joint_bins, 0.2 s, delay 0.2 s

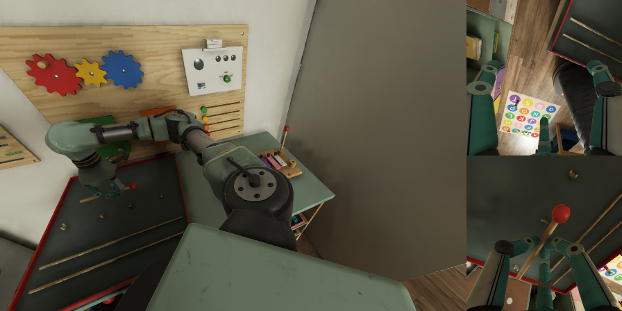R joints 79 45 -76 90 122 -119 -45, 544 -288 119, 1 0 -100, -62 79 -1, 4, tips 0 -17 146, 6 3 146, -5 3 146. L joints 114 19 -104 70 -104 112 -78, 578 117 291, 0 0 -100, 0 -100 0, 142, tips 0 82 147, 71 -41 147, -71 -41 147. Torso joints 248. Base. Head -75 41. Camera 49 -82 591, 20 -72 -66, -96 -27 0

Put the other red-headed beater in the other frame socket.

126 155 130 152 132 130 124 11 128 128 128 128 128 128 128 128 128 128 128 128 128 128 128 128 255 128 128 128 128 128 128 128 128 128 128 128 128 128 128 128
